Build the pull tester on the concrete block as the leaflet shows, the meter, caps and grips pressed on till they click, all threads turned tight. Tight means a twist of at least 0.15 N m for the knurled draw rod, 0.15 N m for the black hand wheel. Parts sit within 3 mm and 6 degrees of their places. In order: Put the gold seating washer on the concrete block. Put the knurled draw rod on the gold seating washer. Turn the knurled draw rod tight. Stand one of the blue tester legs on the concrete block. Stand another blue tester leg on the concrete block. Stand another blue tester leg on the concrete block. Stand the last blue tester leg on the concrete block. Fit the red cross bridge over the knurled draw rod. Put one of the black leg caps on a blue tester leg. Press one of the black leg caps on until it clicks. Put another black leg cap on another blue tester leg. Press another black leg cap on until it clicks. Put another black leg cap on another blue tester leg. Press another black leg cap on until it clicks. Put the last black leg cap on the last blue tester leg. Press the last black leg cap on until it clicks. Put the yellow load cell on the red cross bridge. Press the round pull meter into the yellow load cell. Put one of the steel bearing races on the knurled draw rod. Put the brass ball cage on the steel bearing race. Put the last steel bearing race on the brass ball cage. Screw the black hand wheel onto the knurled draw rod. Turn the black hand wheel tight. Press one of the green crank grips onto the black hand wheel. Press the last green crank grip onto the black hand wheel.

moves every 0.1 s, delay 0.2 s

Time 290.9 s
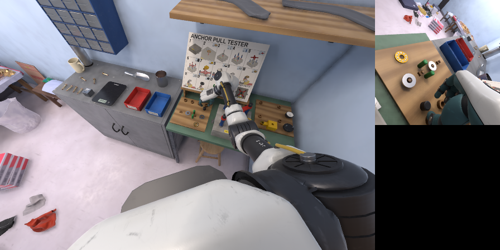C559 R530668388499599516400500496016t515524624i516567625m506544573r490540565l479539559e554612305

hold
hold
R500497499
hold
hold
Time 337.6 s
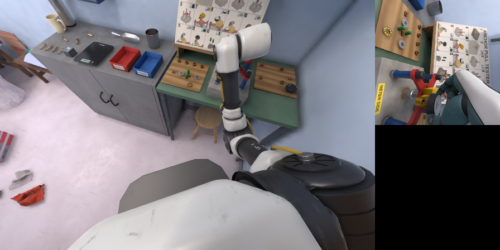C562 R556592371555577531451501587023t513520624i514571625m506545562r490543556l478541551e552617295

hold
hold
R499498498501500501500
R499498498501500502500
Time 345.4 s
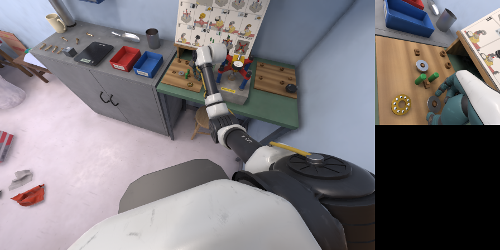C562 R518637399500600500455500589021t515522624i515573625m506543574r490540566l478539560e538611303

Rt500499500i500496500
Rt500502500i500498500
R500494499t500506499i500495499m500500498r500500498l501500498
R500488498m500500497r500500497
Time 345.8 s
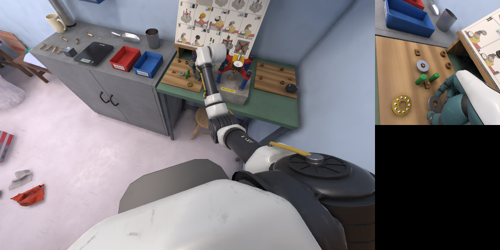C562 R518637399500600500455500589018t515524625i515570625m506543574r490540566l478539560e537611303

R500479498t501507499i501494499m500500497l501500497
R501471498t500507499m500500497r500500497
R505460497m500500497r500500497l500500498
R512449495t500506499m500500497l500500498
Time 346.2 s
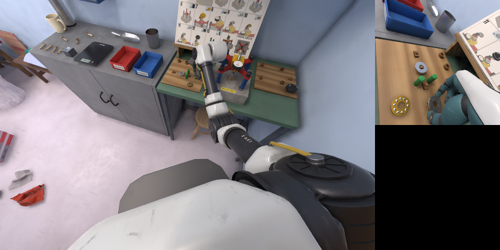C562 R518633399500600500455500589016t515525624i515569625m507543571r490540564l479539558e538610304

R521441491
R529441488m500501498r500501498l500501498
R535443485
R540447483
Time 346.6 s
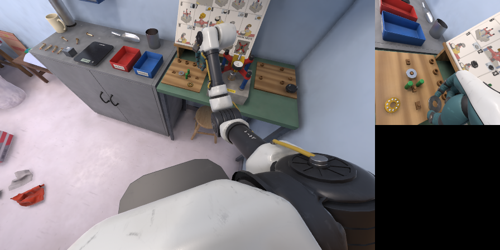C562 R523616398500600500455500589016t515526625i515569626m507543568r490540561l479539555e541606308

R545452481
R549457480500499500500
R551465481
R553477483
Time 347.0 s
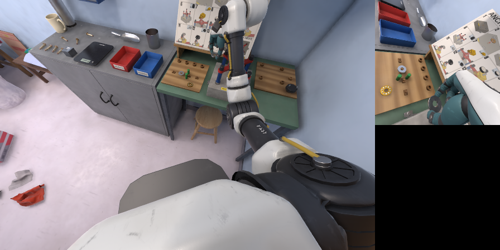C562 R538596392501600500455500589016t515526625i515569626m507544567r490541559l479540554e555600312

R545490486
R531500491
R515504495500500501500
hold
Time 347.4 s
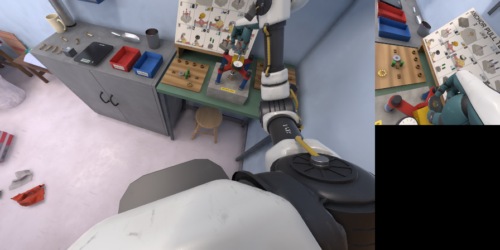C562 R558586386501600501455500589016t515526625i515569626m507544567r490541559l479540554e580593309

R500500499
hold
hold
hold
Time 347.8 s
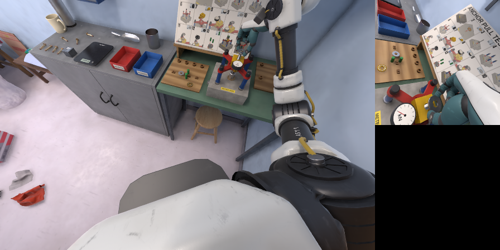C562 R562588385500600501454499589016t515526625i515569626m507544567r490541559l479540554e587592305

hold
hold
R500498499
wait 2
R498501498502500496500
R496503498503500493500
R496506498502500494500
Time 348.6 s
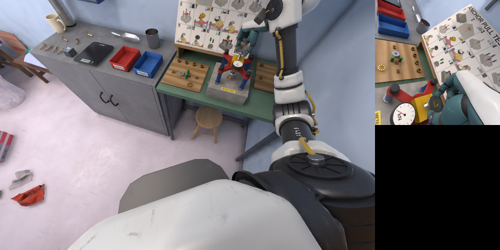C562 R562588385500600501454499589016t515526625i515569626m507544567r490541559l479540554e587592305

R497506498501500497500
R500506498
R500506499
R500506499
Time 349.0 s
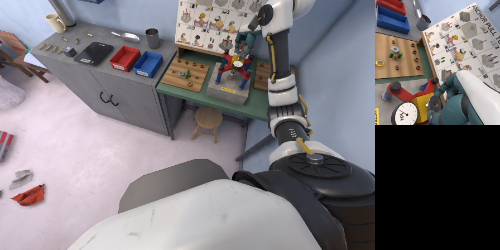C562 R562591385506600503455500589016t515526625i515569626m507544567r490541559l479540554e584595305

R499505499
R499504499
R499503499
hold
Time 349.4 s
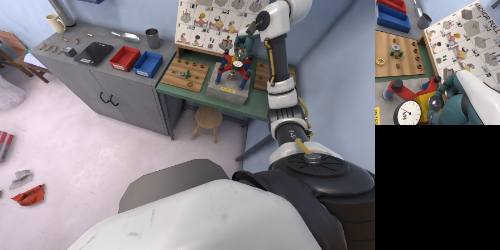C562 R562594385506600503455500589016t515526625i515569626m507544567r490541559l479540554e585596303

hold
hold
Rt500504499i500495499r500501500
Rt500501500i500498500r500501500
Rt500499500i500501500r500499500
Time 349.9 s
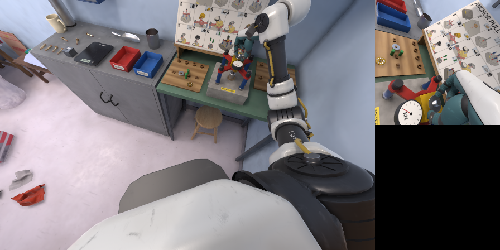C562 R562594385506600503455500589016t515526625i515569626m507544567r490541559l479540554e585596303

Rt500497500i500504500r500499500
Rt500495500i500506500
Rt500492500i500508500m500499503r500500502l500500502
Rt500491500i500507500m500499505l500500503
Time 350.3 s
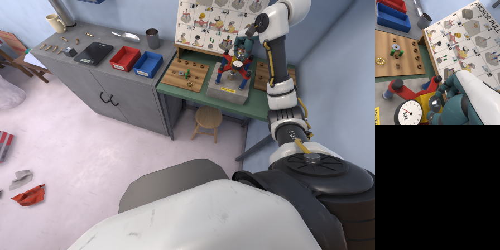C562 R562594385506600503455500589019t515524624i515571625m507544567r490541559l479540554e585596303

Ri500506500m500500506l500500503
Rm500500504r500500502l500500503
R499494499t500501500m500500503
R499488499t500502500r500500502
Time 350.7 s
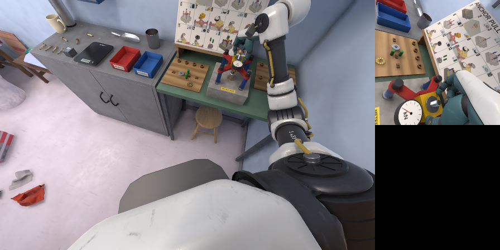C562 R562594385506600504455500589030t515515624i515577625m507544572r490541561l478540557e585596303

R499482499i500499500r500500502l500500501
R499481498t500502500i500497500
R499486498t500501500i500496500r500500502
Rl501499501
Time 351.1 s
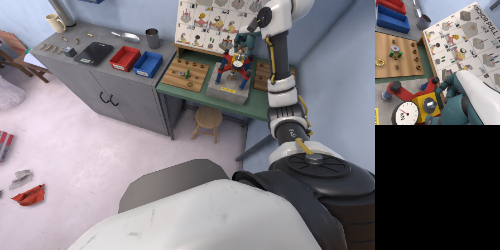C562 R562590385506600503455500589029t515517624i515579625m507543574r490540564l478540558e584595304

hold
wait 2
Rt500497501i500505501
Rt499488501i499514501
Rt500478500i500524499
